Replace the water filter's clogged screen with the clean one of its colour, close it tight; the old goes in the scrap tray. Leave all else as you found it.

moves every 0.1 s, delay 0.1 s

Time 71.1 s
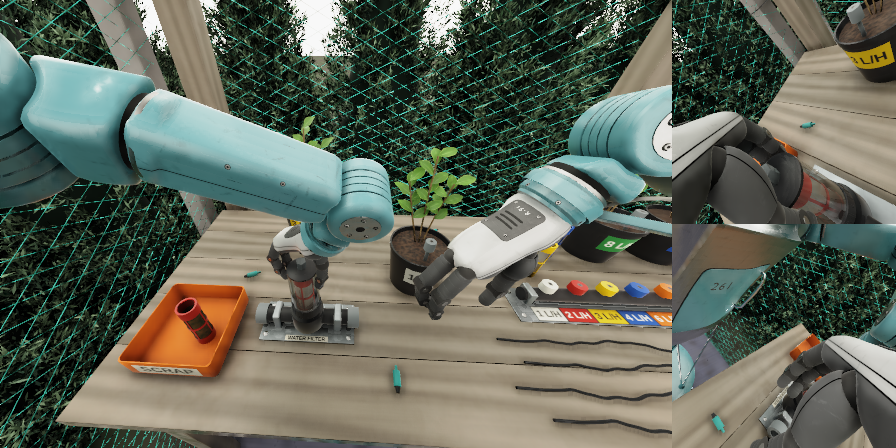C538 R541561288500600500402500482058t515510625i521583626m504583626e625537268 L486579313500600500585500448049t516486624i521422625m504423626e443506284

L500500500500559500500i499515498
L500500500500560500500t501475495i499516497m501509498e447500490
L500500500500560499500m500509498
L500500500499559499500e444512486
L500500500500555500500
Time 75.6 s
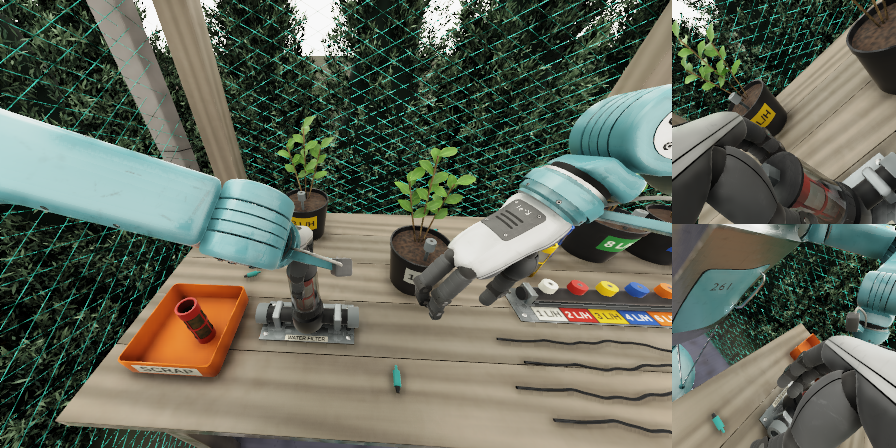C538 R541561288500600500402500482058t515510625i521583626m504583626e625536268 L486579313500600500509500400056t516488625i521418626m504418625e417507280

L500500500500440500500
L500500499500440501500e551500506
L501501499499446501500t500499500
L501500500500467500500
L500500500500488500500
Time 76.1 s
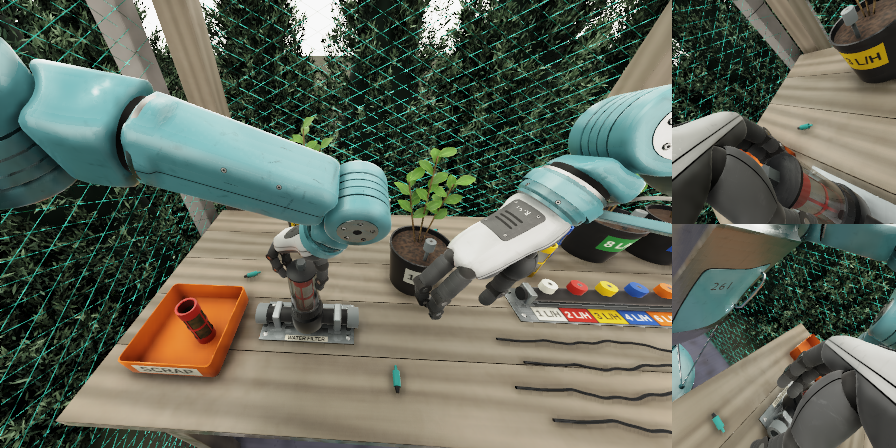C538 R541561288500600500402500482058t515510625i521583626m504583626e625536268 L486579313500600500589500455056t515488625i521418626m504418625e442507284

Le503497498
L500500499
hold
L500500500t500497500i500503500m500503500
L500500500500501500500t500495500i500505500m500505500
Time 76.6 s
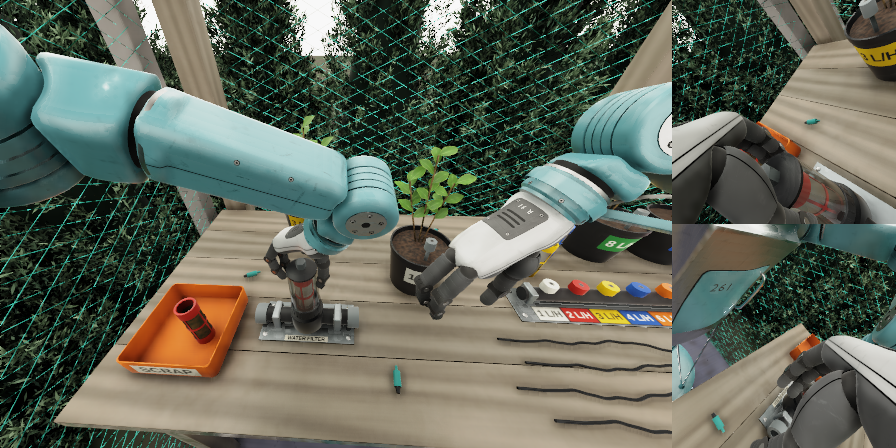C538 R541560287500600500402500482058t515510625i521583626m504583626e625536268 L487579313500600500591500459055t515488625i521418626m504418625e445506284

L500500500500502500500i500505500
L500500500500502500500t500501500i500501500m500505500
L500500500500508500500t500499500i500501500m501500500
L500501501500529500500t500489499i500507499m500502500
L500501500500549500500t501479497i500513498m500505499
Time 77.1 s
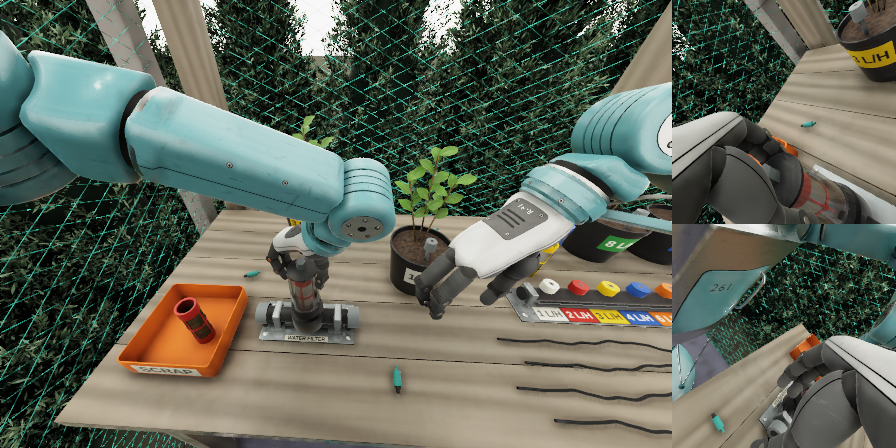C538 R541560287500600500402500482058t515510625i521583626m504583626e625536268 L486579313500600500586500449051t516487625i521421626m504422625e444506284

L500500500500559500500t501475495i500515497m500507498e454493492
L500500500500560500500
L500500500500560500500t501475495i499517497m500508498e443507489
L499500500499559499500e444512486
L499500500499556499500
